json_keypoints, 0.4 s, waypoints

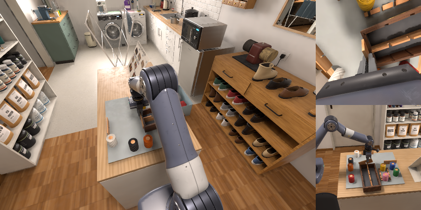R 595 72 111, -7 1 -100, 0 -100 -1, 5. Base. Camera 19 131 749, 68 -21 -70, -29 -96 0
{"arm": {"points": [602.6, 70.7, 231.2, 594.7, 84.3, 111.6, 594.7, 59.2, 111.4]}, "base": [0.0, 0.0, 0.000]}

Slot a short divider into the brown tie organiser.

{"arm": {"points": [608.0, 129.8, 212.9, 584.6, 140.1, 95.2, 584.6, 119.7, 95.2]}}
